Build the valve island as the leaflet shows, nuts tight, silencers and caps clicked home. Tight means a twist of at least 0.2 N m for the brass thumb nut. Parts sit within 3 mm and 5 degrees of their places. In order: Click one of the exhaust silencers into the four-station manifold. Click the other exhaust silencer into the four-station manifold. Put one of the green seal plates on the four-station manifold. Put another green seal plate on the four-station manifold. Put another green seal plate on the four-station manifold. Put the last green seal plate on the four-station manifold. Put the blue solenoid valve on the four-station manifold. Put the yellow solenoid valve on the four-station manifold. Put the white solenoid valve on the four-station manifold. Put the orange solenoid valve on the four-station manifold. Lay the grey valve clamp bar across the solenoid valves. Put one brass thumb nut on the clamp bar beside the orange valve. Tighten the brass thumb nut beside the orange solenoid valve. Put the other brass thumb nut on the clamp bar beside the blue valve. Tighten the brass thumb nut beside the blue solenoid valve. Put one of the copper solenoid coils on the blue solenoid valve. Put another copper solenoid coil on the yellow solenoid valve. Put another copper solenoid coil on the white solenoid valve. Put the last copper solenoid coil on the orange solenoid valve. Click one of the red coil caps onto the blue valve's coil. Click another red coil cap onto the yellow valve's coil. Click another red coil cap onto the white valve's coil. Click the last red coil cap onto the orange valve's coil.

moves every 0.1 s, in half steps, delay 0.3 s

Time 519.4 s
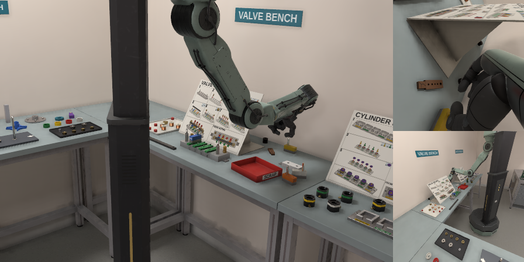C517 R604643686525593528427499568011t522535629i524577631m508553589r487548580e549591600

R506498507
R500500500502500498500
hold
R498504500
R493520495
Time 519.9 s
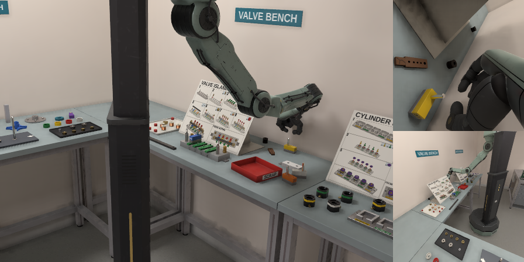C517 R612642692530591529429500571011t522535629i524577631m508553589r487548580e553586604

R487536488
R490542490
R495536495
R498522498502500500500
hold
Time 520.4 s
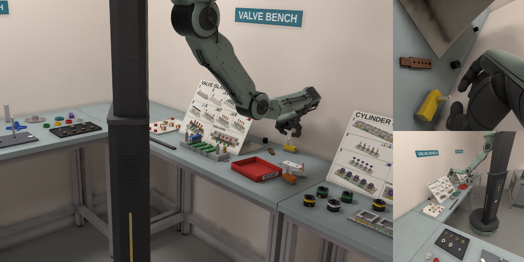C517 R610648691530591530429500571011t522535629i524577631m508553589r487548580e551588602

hold
hold
Rt500502500i500498500
Rt500505500i500495500
Ri500495500
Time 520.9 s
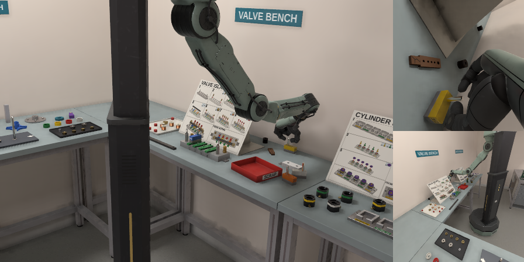C517 R610652691530590531429500571011t522535629i524577631m508553589r487548580e550589602

Ri501495500
Ri501495500
Rt500501500i501495500
Rt500503500i500495500
Rt500504500i500495500
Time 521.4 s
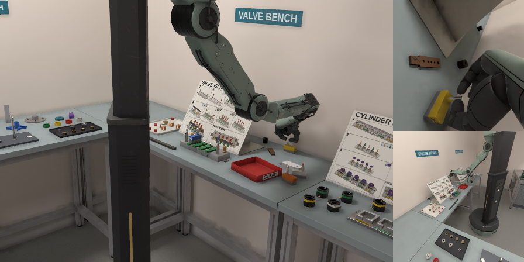C517 R610652691530590531429500571003t522540629i524571631m508553589r487548580e550589602

Rt500504500i500495500
Rt500500499i500499499
Rt501503498i501497497m500500499r500500498
Rt501505497i501495496m500500496r500500496
R500500500t500506497i501494497
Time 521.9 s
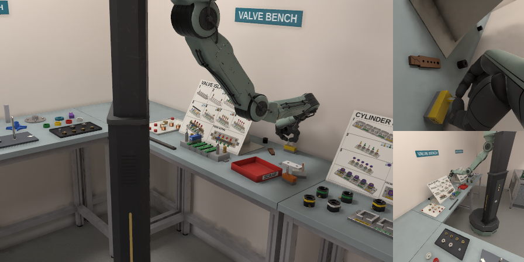C517 R610652691530590531429500571000t522543630i525566632m508553589r487548580e550589602

Rm500500496r500500496
Rt500503499i501496499m500500496r500500497
Rm500500496r500500497
Rm500500496r500501497
R500498500500502498500i500497498m500500497
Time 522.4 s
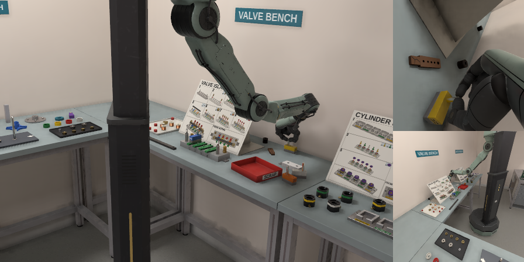C517 R610652691530590531429500571000t522543628i525565631m508553584r487549574e550589602

R498480498500506498500
R496460499500510500500r500501499
R490444494500516500500i501496498
R483440487500520500500r500501499
R475444481500524500500t500504498i501496497m500501499r500501499
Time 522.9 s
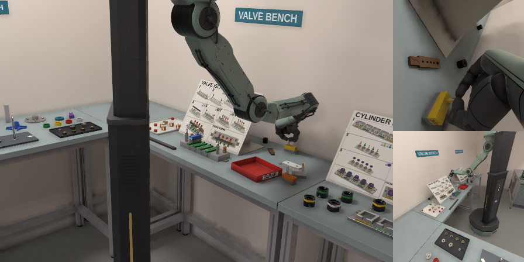C517 R610649691532590530431500573000t522543629i525565631m508553579r487550571e548591601

R465454471500524500500t501505498i501495497m500501498r500501498
R457464462500524500500t501506497m500501498
R450472458500526500500t501507497i501494496m500500498
R440484450500530500500i501493496r500500499
R430492443500532500500
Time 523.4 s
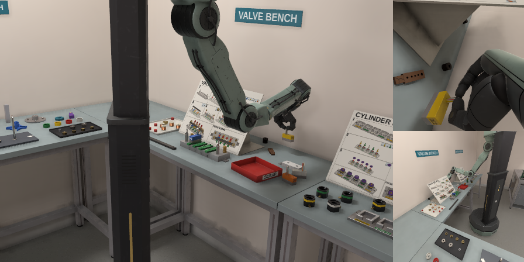C517 R603634685537590523448500585000t522543629i525565631m508554578r487551569e536601593

R425498438500534500500
R423500437500536500500
R421502439500536500500
R415502447500536500500
R408504463498536500500
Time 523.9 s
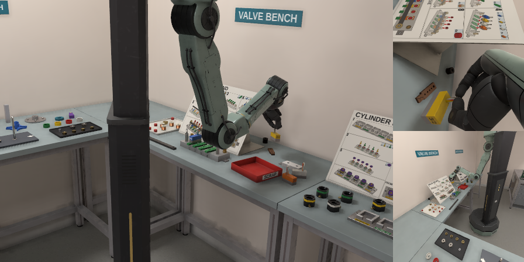C517 R585631669543590511476499597000t523543629i525565631m508554576r487551568e514611576

R406504482498534500500
R414504500500532500500
R423504515500530500500
R426506526500528500500
R428506536500528500500
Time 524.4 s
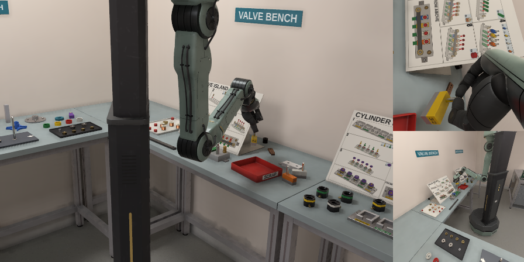C517 R561631658544590497510499600000t523543629i525565631m508554576r487551568e498614561

R430506544498528500500
R423504551498530500500
R418504557500534500500
R416506557500536500500
R416508557500536502500
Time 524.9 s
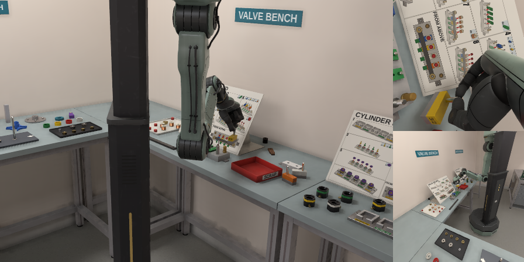C517 R540633667542589484537499593000t523543629i525565631m508554576r487551568e499613570

R420510554500534502500
R427514549500532500500
R446524536500526500500
R470526523500518502500
R488516509500508502500
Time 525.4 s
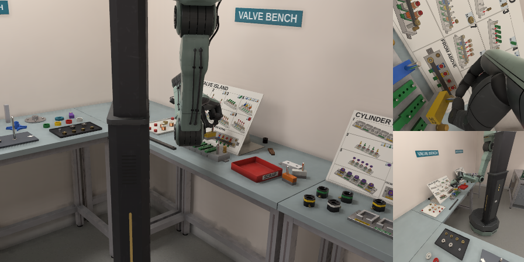C517 R517635682535589472566498575000t523543629i525565631m508554576r487551568e492608594

hold
hold
hold
R500502502499494496500
R498502502498488490500
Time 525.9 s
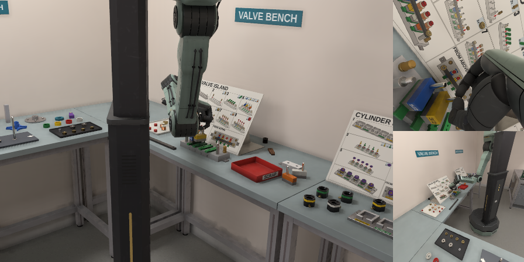C517 R511640686532589468574498567000t523543629i525565631m508554576r487551568e490606599

R498502500497486486500
R498502500499486488500
R500502500500492492500
hold
hold
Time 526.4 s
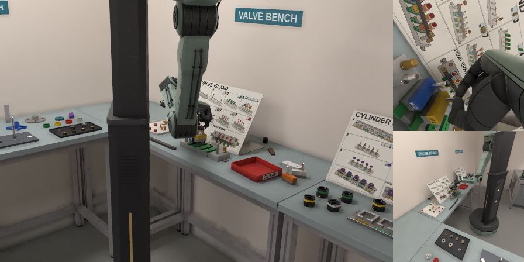C517 R511640686541586469568494573000t523543629i525565631m508554576r487551568e489607596

R502502498503498503500
R501502496505496505500
R501504496
R502506498502500500500
R500508500
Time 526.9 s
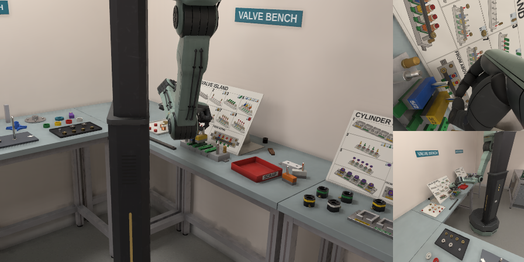C517 R512641686543586472565492575000t523543629i525565631m508554576r487551568e490608594

R498508500
R500506500
hold
hold
hold
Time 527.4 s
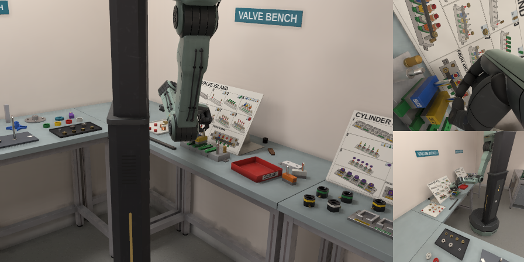C517 R512642686543586473565491576000t523543629i525565631m508554576r487551568e490608593

R500500500t500503499i501496498
R500502500t501500500i500499500
Rt500499500i500501500
Rt500499500
Rt500499500i500502500
Rt500498500
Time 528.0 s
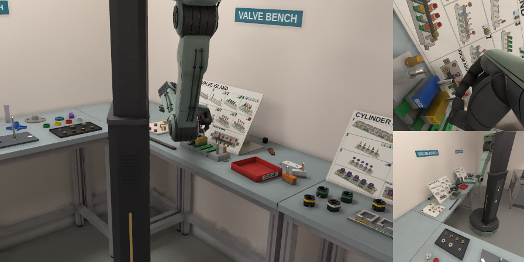C517 R512643686543586473565491576000t523542629i525565632m508554576r487551568e490608593

Rt500495500i499505500m500500501r500500501
Rt500494500i499508499m500499506r500498505
Rt500497500m500500507r500499506
Rt499500500m500500507r500499507
R502496498t499500500i500503500m500500507r500499506
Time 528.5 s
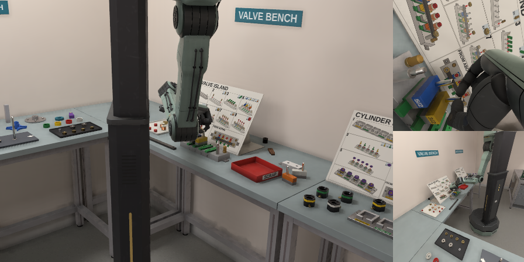C517 R512643686543586474565491576006t523537629i524571631m508553578r487551570e490608593

R507486494500500502500t500499500m500499506r500498505
R519476486503500503500r500499503
R542478468503502505500
R566488453504504507500
R580496444506506509500
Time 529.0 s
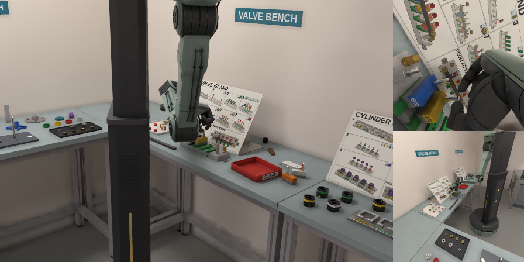C517 R514640685542587474565491576009t522536629i524577631m508552589r487548579e491609591

R587500438506506511500
R586502436508506510500
R584504437508506509500
R584504437506504509500
R587504438506504509500
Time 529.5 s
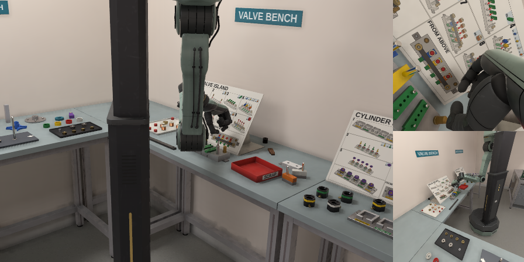C517 R534639669532592478569493572010t522536629i524577631m508552589r487548579e498613575

R587504438508506509500
R585504439508506509500
R581502439508506509500
R579502442508504507500
R579504442508504507500
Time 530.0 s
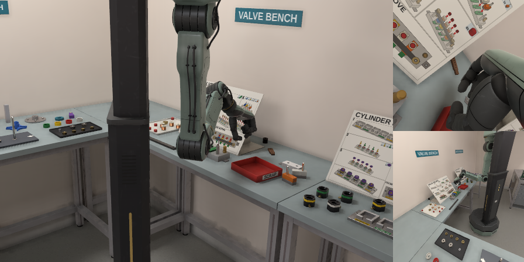C517 R558640652521596484573496568010t522536629i524577631m508552589r487548579e498614562

R578504444506506507500
R578504444506506507500
R578504444508504507500
R579504442508504507500
R583504439508506509500
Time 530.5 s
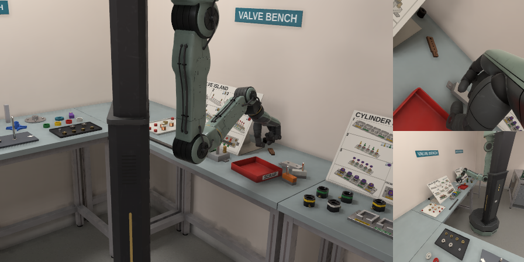C517 R579641636512599490576498565010t522536629i524577631m508552589r487548579e497614560

R585504439508506509500
R581504441506506507500
R573502447506506507500
R558502457505504505500
R540502469502502502500
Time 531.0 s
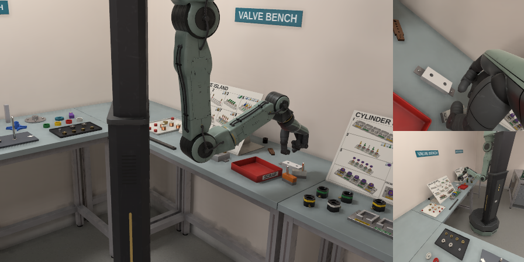C517 R601643620503600497579499561010t522536629i524577631m508552589r487548579e505613564

R517500486500502500500
hold
hold
hold
R496518509
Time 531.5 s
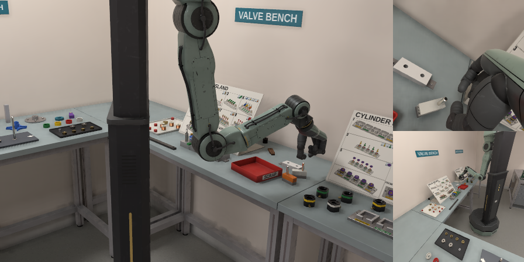C517 R610643613500600500580500559010t522536629i524577631m508552589r487548579e512613565

R491536516
R490542512
R493538506
R497522503
R500506500
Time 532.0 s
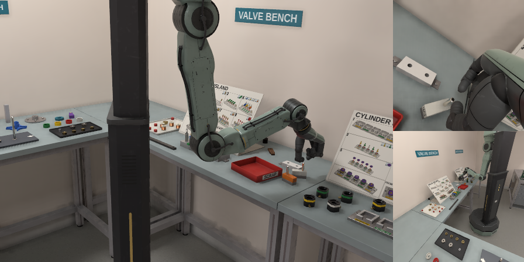C517 R609649616500600500580500559010t522536629i524577631m508552589r487548579e509613565

hold
R500500500
Rt500502500i500498500
Rt500505500i500495500
Ri500495500
Ri501495500
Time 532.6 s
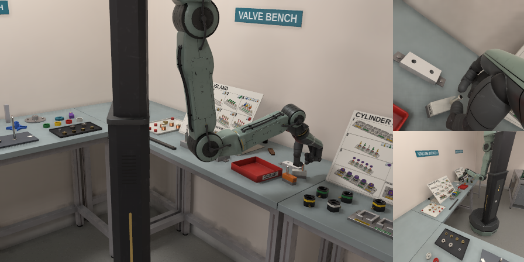C517 R609652616500600500580500559009t522536629i524576631m508552589r487548579e508613564

Ri501495500
Rt500501500i501495500
Rt500503500i500495500
Rt500504500i500495500
Rt500500499i500499499
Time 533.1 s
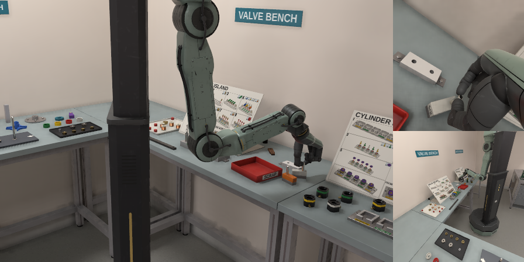C517 R609652616500600500580500559000t523541629i525568631m508552589r487548579e508613564

Rt500503498i501497497m500500499r500500499
Rt500506496i501494496m500500496r500500496
Rt501507497
Rt501507497i501493497m500500496r500500496
Rm500500496r500500497
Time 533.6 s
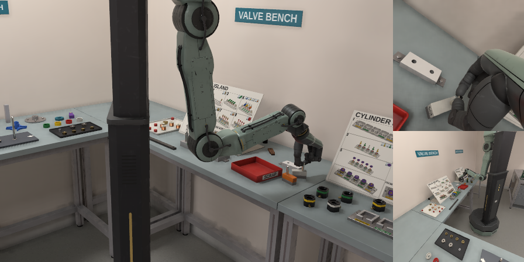C517 R609652616500600500580500559000t522542628i525566630m508552588r487548578e508613564

Rm500500496r500500497
Rm500500496r500501497
hold
R500496500m500500496r500501497
R498480500500498500500
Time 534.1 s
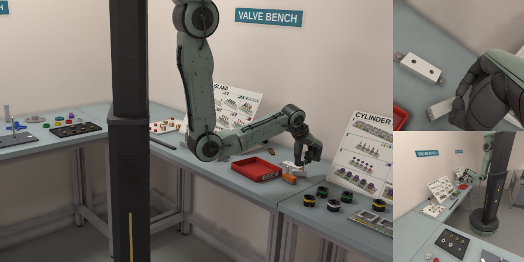C517 R609652616500600500580500559000t522543628i525566631m508552581r487549572e508613564

R495458505500494500500m500501497r500501497
R482442522500488500500
R467438544500484500500
R450452562500482502500r500501500
R436468575502482502500
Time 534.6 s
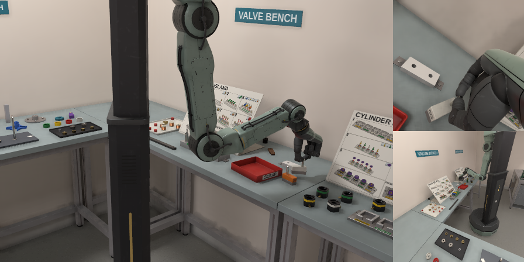C517 R607644618501600500577499563000t522543628i525565631m508553576r487550568e510613565

R432480582502482502500
R432488582502480502500
R430492581502480500500
R427494577502480502500
R422494572502480502500
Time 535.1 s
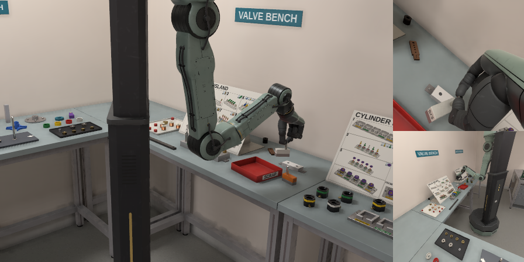C517 R590635638501600501565499576000t522543628i525565631m508553576r487551568e509613568

R417492569502480502500
R413492562502480502500
R410494556502480502500
R404494549502480502500
R401494544502480502500
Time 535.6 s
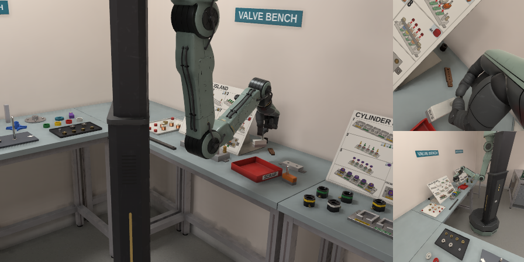C517 R568633658501600502550498587000t522543628i525565631m508553576r487551568e506613570

R400494540500482502500
R400494538500480502500
R400496538503480503500
R402500538503480503500
R407512534502482502500
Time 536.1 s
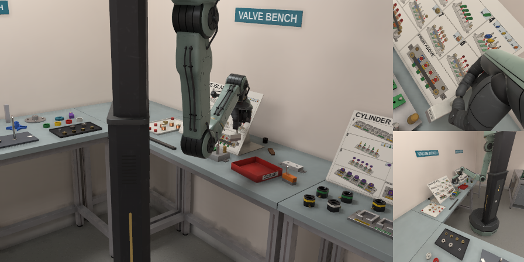C517 R541632671501600502533498594000t522543628i525565631m508553576r487551568e502613570

R417524530502482502500
R445538520500486502500
R475542509500490502500
R492528502
R500510500502498502500
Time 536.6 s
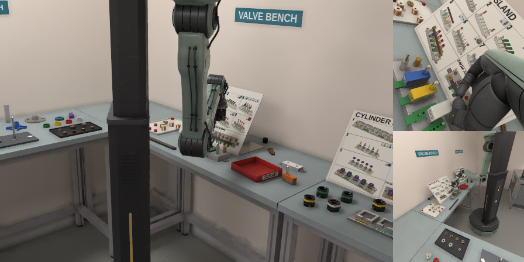C517 R519636679500600503517497598000t522543628i525565631m508553576r487551568e500613570

hold
hold
R500502498505500505500
R500504498510500506500
R502506498507500505500
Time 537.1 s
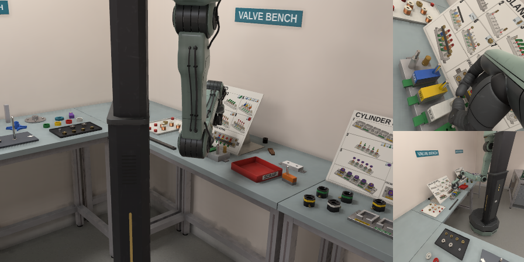C517 R518640680499600504515496599000t522543628i525565631m508553576r487551568e500613568

R502508498
R500510500
R500510500
R500506500
hold
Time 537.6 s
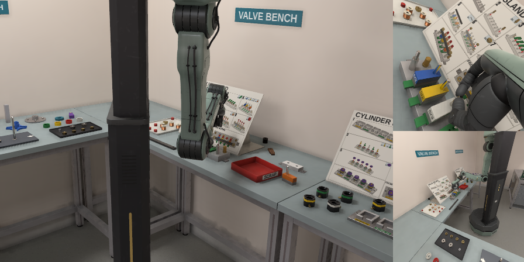C517 R518642680496600508515492599000t522543628i525565631m508553576r487551568e499614565

hold
R500500500t501505498i501495497
R500502500t500502499i500498499
Rt500499500i500501500
R500502500
R500500500t500499500i500501500
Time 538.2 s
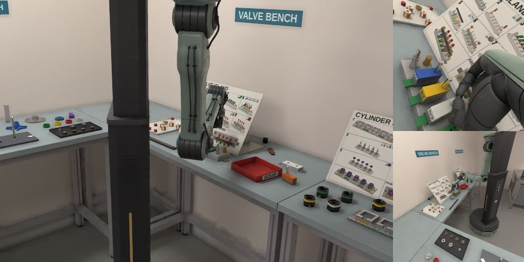C517 R518643680496600508515492599000t522543628i525566631m508553576r487551568e499614565

Rt500499500i500501500
R500498500t500497500i499503500
Rt500494500i499507500m500499504r500499503
Rm500499508r500498507
Rt500498500m500498509r500497508
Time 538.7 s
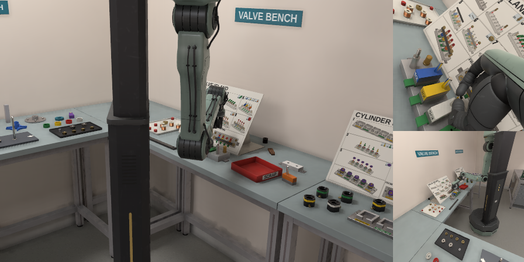C517 R518643680496600508515492599002t522540628i524568631m508553576r487551568e499614565

R502498498i500503499m499500507r500499506
R509486492t501500500i500503499m499501505r500500505
R519476482r500500503
R541480461500498498500m500500502
R563490441498496498500
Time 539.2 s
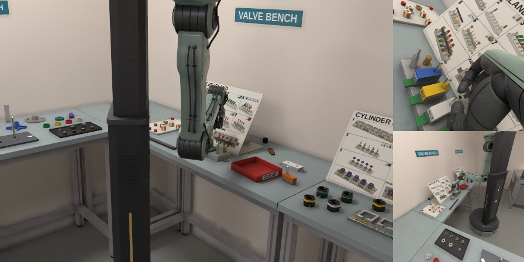C517 R518642679496600508515492599009t522536628i524576630m508552587r487549578e499614564

R575498431498494498500r500500501
R580502427498494498500
R580506425496494499500
R580506425495494497500
R582506425495494497500
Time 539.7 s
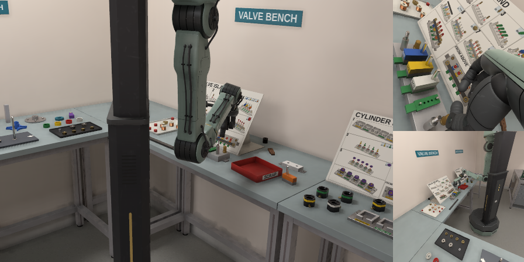C517 R535639663497600508511493599010t523536628i524577630m508552589r487548580e497614559

R582506425496494499500
R582506425496494499500
R582506425495494497500
R582506425493494497500
R582504425493494497500
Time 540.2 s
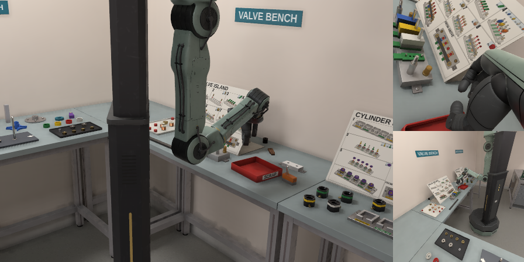C517 R557641642497600506505494600010t523536628i524577630m508552589r487549580e497614560

R582504425495494497500
R582506425495496497500
R580506427496496499500
R575504432496494499500
R563504443495494497500
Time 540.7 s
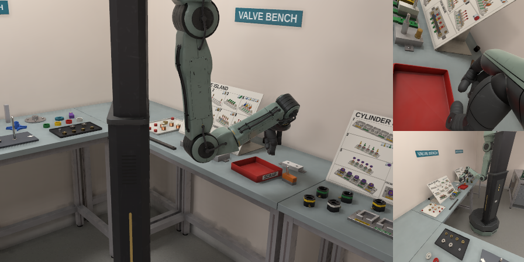C517 R579642621500600503499497600010t523536628i524577630m508552589r487549580e508613564

R548504457
R526502476
hold
hold
R500498500498500500500
